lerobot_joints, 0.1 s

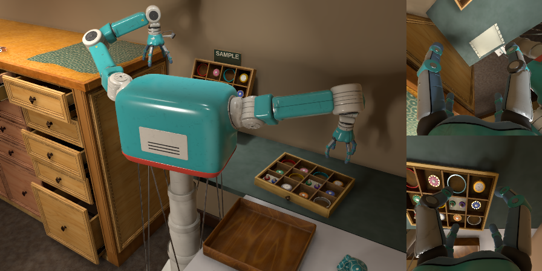R joints 43 110 -72 103 105 -59 148, 303 -599 173, -1 1 -100, -84 -55 0, 96, tips 0 -55 124, 54 0 124, 0 54 124, -54 0 124. L joints 98 75 -59 106 -63 109 -31, 385 289 461, 0 0 -100, 0 -100 0, 126, tips 0 73 123, 73 0 123, 0 -73 123, -73 0 123. Torso joints 536. Base. Camera -1109 -564 1021, 80 33 -50, 37 -93 -2
{"right_j1.pos": 42.9, "right_j2.pos": 109.7, "right_j3.pos": -71.6, "right_j4.pos": 102.6, "right_j5.pos": 105.4, "right_j6.pos": -59.5, "right_j7.pos": 148.5, "right_grip.pos": 76, "right_thumb_x.pos": 0.0, "right_thumb_y.pos": -55.1, "right_thumb_z.pos": 123.9, "right_index_x.pos": 53.9, "right_index_y.pos": 0.0, "right_index_z.pos": 124.0, "right_middle_x.pos": 0.0, "right_middle_y.pos": 53.9, "right_middle_z.pos": 123.9, "right_ring_x.pos": -53.9, "right_ring_y.pos": 0.0, "right_ring_z.pos": 123.8, "left_j1.pos": 97.8, "left_j2.pos": 75.3, "left_j3.pos": -59.4, "left_j4.pos": 106.0, "left_j5.pos": -63.1, "left_j6.pos": 109.4, "left_j7.pos": -31.0, "left_grip.pos": 100, "left_thumb_x.pos": 0.0, "left_thumb_y.pos": 72.7, "left_thumb_z.pos": 123.1, "left_index_x.pos": 72.8, "left_index_y.pos": 0.0, "left_index_z.pos": 123.1, "left_middle_x.pos": 0.0, "left_middle_y.pos": -72.8, "left_middle_z.pos": 123.1, "left_ring_x.pos": -72.8, "left_ring_y.pos": 0.0, "left_ring_z.pos": 123.1, "t1.pos": 535.6, "forward.pos": 0.0, "left.pos": 0.0, "turn_left.pos": 0.0}

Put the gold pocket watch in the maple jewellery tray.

{"right_j1.pos": 44.1, "right_j2.pos": 111.2, "right_j3.pos": -69.8, "right_j4.pos": 107.4, "right_j5.pos": 104.4, "right_j6.pos": -61.4, "right_j7.pos": 145.5, "right_grip.pos": 95, "right_thumb_x.pos": 0.0, "right_thumb_y.pos": -67.1, "right_thumb_z.pos": 122.9, "right_index_x.pos": 67.0, "right_index_y.pos": 0.0, "right_index_z.pos": 123.6, "right_middle_x.pos": 0.0, "right_middle_y.pos": 67.2, "right_middle_z.pos": 123.6, "right_ring_x.pos": -65.5, "right_ring_y.pos": 0.0, "right_ring_z.pos": 123.1, "left_j1.pos": 97.8, "left_j2.pos": 75.2, "left_j3.pos": -59.4, "left_j4.pos": 106.0, "left_j5.pos": -63.1, "left_j6.pos": 109.4, "left_j7.pos": -31.0, "left_grip.pos": 100, "left_thumb_x.pos": 0.0, "left_thumb_y.pos": 72.7, "left_thumb_z.pos": 123.1, "left_index_x.pos": 72.8, "left_index_y.pos": 0.0, "left_index_z.pos": 123.1, "left_middle_x.pos": 0.0, "left_middle_y.pos": -72.8, "left_middle_z.pos": 123.1, "left_ring_x.pos": -72.8, "left_ring_y.pos": 0.0, "left_ring_z.pos": 123.1, "t1.pos": 535.6, "forward.pos": 0.0, "left.pos": 0.0, "turn_left.pos": 0.0}
